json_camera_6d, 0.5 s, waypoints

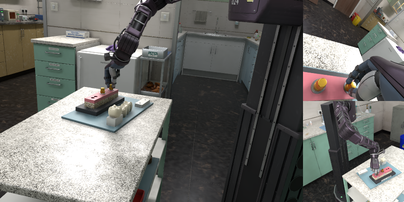R -163 -62 1012, -8 95 31, -58 -29 76, 4, tips 5 30 103, 20 43 104, 3 50 105, -9 35 47, -18 35 43. Base. Camera 360, 8 -94 -32
{"arm": {"position": [-0.163, -0.062, 1.012], "rotation": [-0.809, 0.118, -0.576, -0.583, -0.294, 0.758], "gripper": 0.004, "thumb": [0.005, 0.030, 0.103], "index": [0.020, 0.043, 0.104], "middle": [0.003, 0.050, 0.105], "ring": [-0.009, 0.035, 0.047], "little": [-0.018, 0.035, 0.043]}, "base": [0.000, 0.000, 0.000]}

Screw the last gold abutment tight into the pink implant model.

{"arm": {"position": [-0.162, -0.064, 1.014], "rotation": [-0.673, 0.189, -0.715, -0.737, -0.260, 0.624], "gripper": 0.012, "thumb": [0.005, 0.026, 0.103], "index": [0.020, 0.048, 0.104], "middle": [0.003, 0.055, 0.106], "ring": [-0.009, 0.035, 0.047], "little": [-0.018, 0.034, 0.044]}, "base": [0.000, 0.000, 0.000]}
